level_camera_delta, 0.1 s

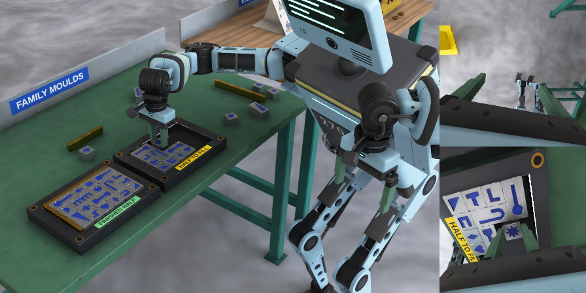R -189 935 1369, 0 100 0, -79 0 62, 35. L 296 721 866, 0 100 0, -60 0 80, 110. Base. Camera 997, 0 57 82, 100 0 0

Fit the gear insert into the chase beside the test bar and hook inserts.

R499506497500500500465 L500500500 B500500500
